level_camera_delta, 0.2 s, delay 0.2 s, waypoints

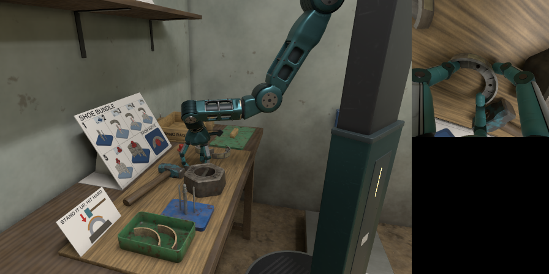R -37 468 960, 0 100 0, -27 0 -96, 66, tips 0 -46 152, 27 16 157, -40 23 153. Base. Camera 501, -1 35 94, 100 2 0

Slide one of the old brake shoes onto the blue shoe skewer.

R500471501500500500485t500504500i486492496m506497499 B500500500
